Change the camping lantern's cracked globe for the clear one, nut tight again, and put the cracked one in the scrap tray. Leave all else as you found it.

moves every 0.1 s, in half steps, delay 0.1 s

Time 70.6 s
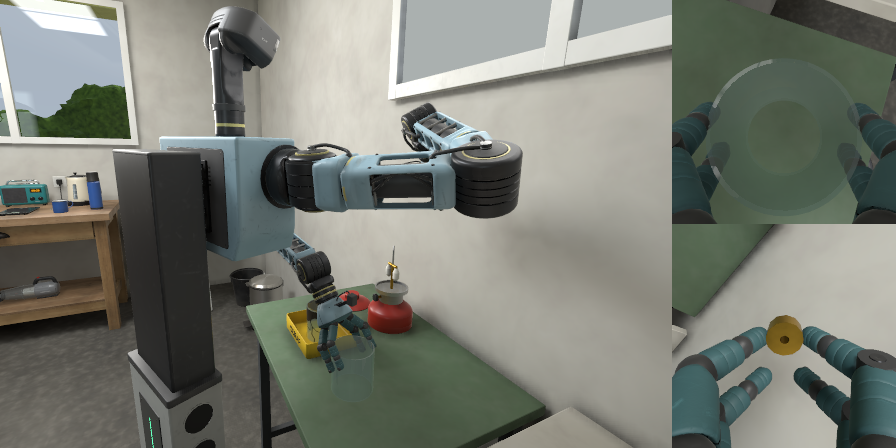C514 R570540467545582535517453587023t518481632i519520631m481516630r481482631e552518375 L511619431544581461434500425095t519556631i519444631m481447632r481553632e442567513

L534402594500472500500
L536404600500470500500
L536406600500470500500
L536406600500468500500
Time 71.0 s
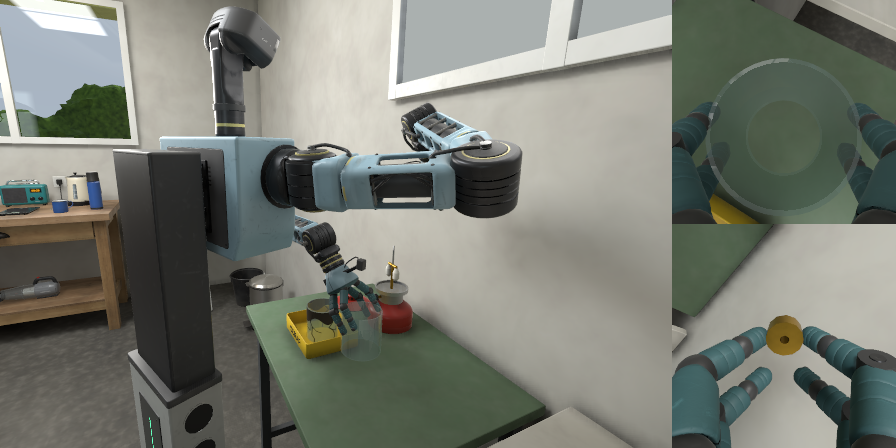C514 R570540467545582535517453587023t518481632i519520631m481516630r481482631e552518375 L517606445549581468445500416095t519556631i519444631m481447632r481553632e441561522

L536406600500468500500
L539406601500468500500
L539406601500470500500
L539406601500470500500
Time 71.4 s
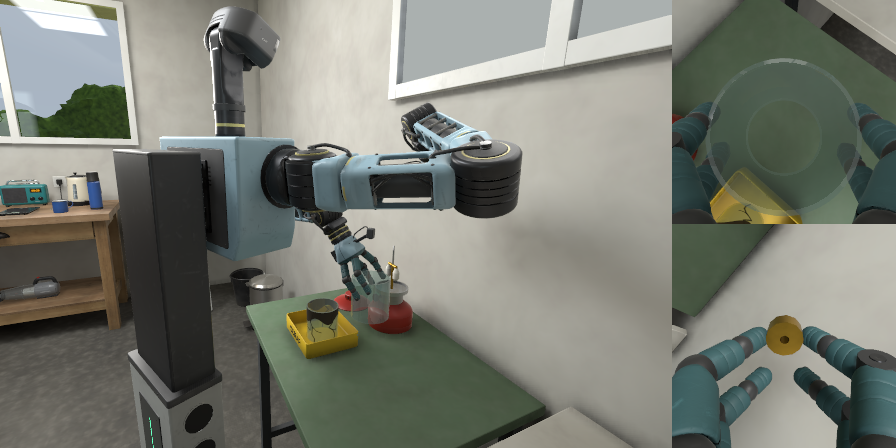C514 R570540467545582535517453587023t518481632i519520631m481516630r481482631e552518375 L523591461554581477460499408095t519556631i519444631m481447632r481553632e440554528

L536406600501470497500
L535406598501470497500
L535406598502470499500
L536406600500470500500
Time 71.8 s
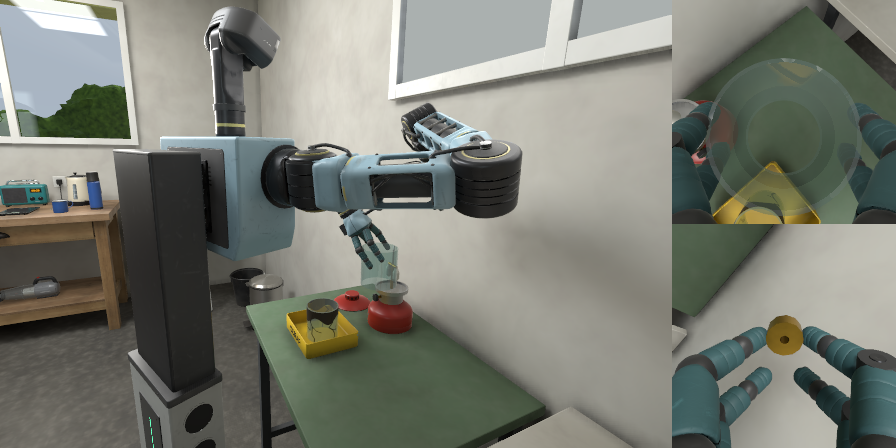C514 R570540467545582535517453587023t518481632i519520631m481516630r481482631e552518375 L531574480557581487478500402095t519556631i519444631m481447632r481553632e440546533

L537410602500470500500
L539418605500474500500
L541430611500478500500
L544448618500484500500
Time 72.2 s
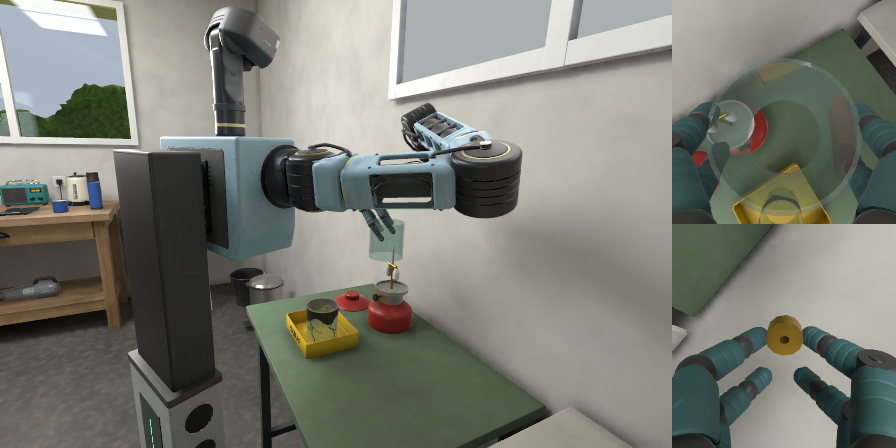C514 R570540467545582535517453587023t518481632i519520631m481516630r481482631e552518375 L538562498558581495492499400095t519556631i519444631m481447632r481553632e440538535

L544468623501490497500
L543488619501494497500
L537504606
L525518574
